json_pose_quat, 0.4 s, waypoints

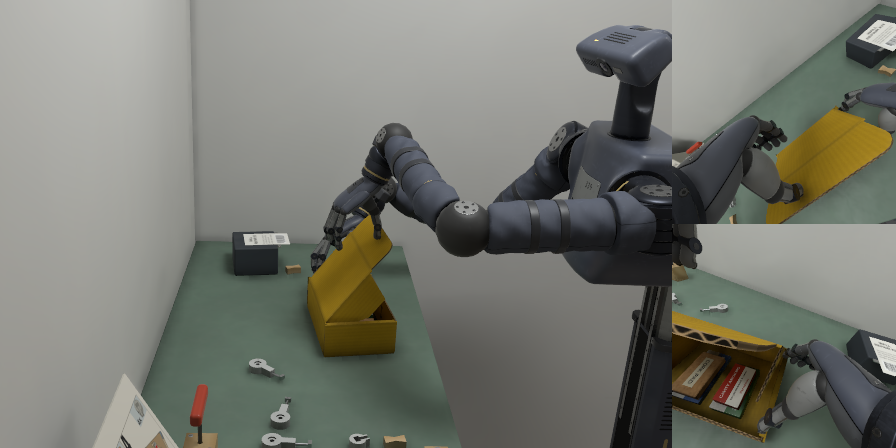R 581 -200 935, -6 42 -90, 99 12 -1, 96, tips 19 -10 124, 23 102 125, 4 102 125, -12 102 121, -27 100 104. L 559 -53 1079, -20 -2 -98, -98 -7 20, 66, tips 15 -4 124, 21 -85 125, 4 -85 125, -12 -86 122, -28 -88 109. Base. Camera 646 1471 1678, -3 -94 -35, -100 1 4
{"right": {"position": [0.581, -0.200, 0.935], "rotation": [0.169, -0.649, -0.729, -0.140], "gripper": 0.096, "thumb": [0.019, -0.010, 0.124], "index": [0.023, 0.102, 0.125], "middle": [0.004, 0.102, 0.125], "ring": [-0.012, 0.102, 0.121], "little": [-0.027, 0.100, 0.104]}, "left": {"position": [0.559, -0.053, 1.079], "rotation": [0.075, 0.729, -0.677, -0.068], "gripper": 0.066, "thumb": [0.015, -0.004, 0.124], "index": [0.021, -0.085, 0.125], "middle": [0.004, -0.085, 0.125], "ring": [-0.012, -0.086, 0.122], "little": [-0.028, -0.088, 0.109]}, "base": [0.000, 0.000, 0.000]}

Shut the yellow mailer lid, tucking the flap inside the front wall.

{"right": {"position": [0.580, -0.199, 0.920], "rotation": [0.175, -0.650, -0.728, -0.128], "gripper": 0.081, "thumb": [0.015, -0.006, 0.125], "index": [0.021, 0.101, 0.126], "middle": [0.004, 0.101, 0.125], "little": [-0.028, 0.102, 0.104]}, "left": {"position": [0.553, -0.055, 1.069], "rotation": [0.077, 0.729, -0.677, -0.070], "gripper": 0.067, "thumb": [0.016, -0.005, 0.124], "little": [-0.027, -0.087, 0.110]}}
